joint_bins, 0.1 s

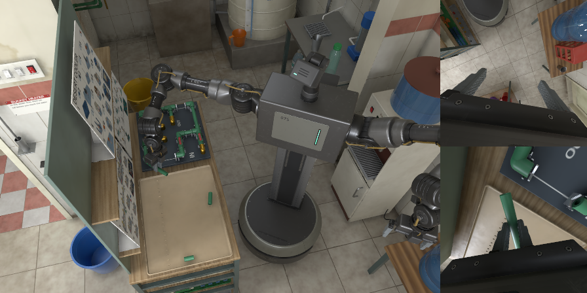R joints 78 95 -99 109 -62 -9 25, 325 -610 113, 14 -3 -99, -97 22 -15, 19. L joints -20 133 24 115 -68 34 138, 419 446 399, 0 0 -100, 0 100 0, 110. Torso joints 818. Camera 1038 70 1549, -53 -25 -81, -38 92 -3

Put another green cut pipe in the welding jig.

126 131 129 128 127 131 112 20 128 128 128 128 128 128 128 255 128
